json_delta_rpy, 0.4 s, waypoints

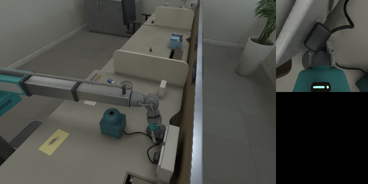R 97 -1009 33, -39 -32 -86, -62 79 -1, 21. Camera -314 -1021 697, 72 21 -67, 31 -95 3

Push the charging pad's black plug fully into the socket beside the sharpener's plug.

{"arm": {"position": {"x": 0.2, "y": 0.1, "z": -0.2}, "rotation": {"roll": -0.1, "pitch": 0.1, "yaw": 0.0}, "grip": 0.01}}
